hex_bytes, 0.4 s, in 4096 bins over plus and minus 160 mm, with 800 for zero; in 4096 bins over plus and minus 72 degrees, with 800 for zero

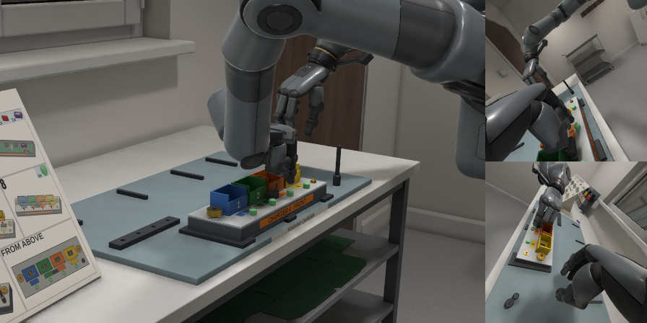R 130 356 1607, 0 100 -1, -83 -1 -55, 26, tips 17 26 123, 25 68 125, 6 68 124, -13 40 67. L 93 396 1394, 21 93 29, -40 35 -84, 0, tips 24 -44 80, 23 -47 124, 6 -44 75, -13 -40 67. Base. Camera 476, 1 26 97, 100 -4 0

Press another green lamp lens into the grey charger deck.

800800800800800800BA88008008008008008008008008008008008007F884D852800800800FFF800800800800800800800800800800800800800800800
